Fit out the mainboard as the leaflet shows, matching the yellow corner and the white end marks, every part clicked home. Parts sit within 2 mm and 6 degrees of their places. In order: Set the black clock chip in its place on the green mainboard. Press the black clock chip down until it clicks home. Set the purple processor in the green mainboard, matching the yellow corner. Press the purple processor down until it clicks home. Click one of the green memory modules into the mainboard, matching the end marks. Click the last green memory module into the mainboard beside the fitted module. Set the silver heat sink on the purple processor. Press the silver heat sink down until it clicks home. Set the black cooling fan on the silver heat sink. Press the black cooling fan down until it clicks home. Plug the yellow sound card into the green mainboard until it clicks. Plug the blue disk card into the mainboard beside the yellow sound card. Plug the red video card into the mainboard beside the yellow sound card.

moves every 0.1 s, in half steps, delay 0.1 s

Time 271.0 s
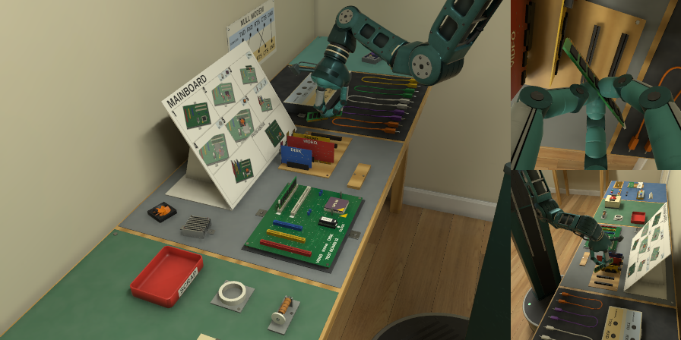C532 R538654556484597518552493585000t500495649i509505652m494503650e593607507

R498498432556408517500
R497502434557406509500
R495502435556406499500
R493502435554406490500
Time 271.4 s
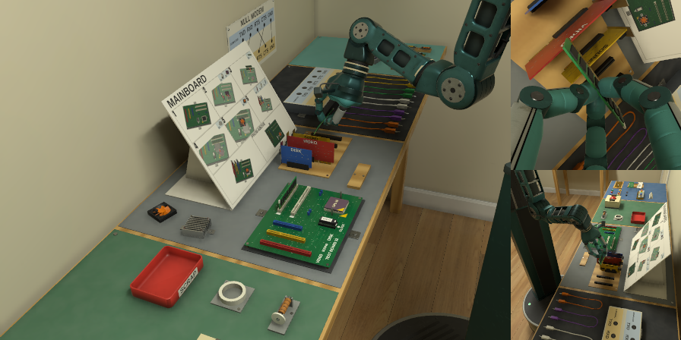C532 R537654543458584536492458590000t500495649i509505652m494503650e603611491

R493502435552406481500
R493502435551406475500
R493500435550406473500
R490502436548406470500
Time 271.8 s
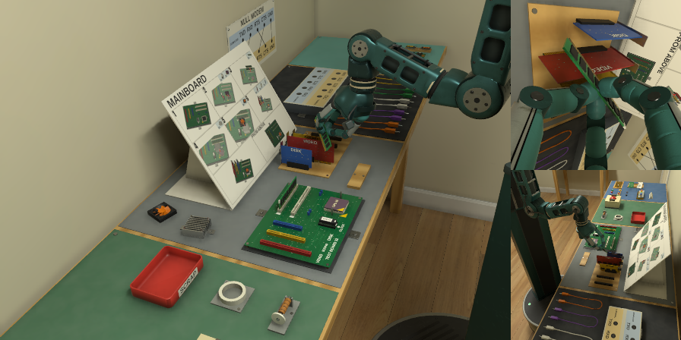C532 R535654531448579534441438552000t500495649i509505652m494503650e607612485

R488504438545406467500
R484506437543404465500
R480508438539404464500
R475510441534404461500
